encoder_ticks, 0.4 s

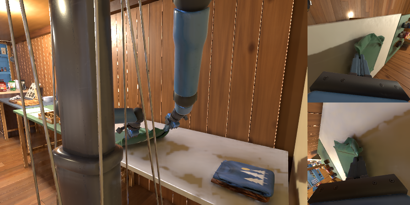R joints -17 25 50 36 -47 -149, 621 49 100, 36 56 -75, -41 -63 -66, 3. L joints -31 -15 98 -42 -85 3, 379 207 102, 36 56 -75, 40 63 66, 3. Torso joints 837. Base. Camera -435 -329 482, 90 40 -17, 41 -91 0
1855,2330,2618,2454,1513,356,3,1691,1882,3167,1573,1086,2087,3,837,0,0,2048

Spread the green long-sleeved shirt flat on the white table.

1885,2326,2572,2495,1528,279,2,1623,1908,3096,1584,1070,2170,1,837,0,0,2048
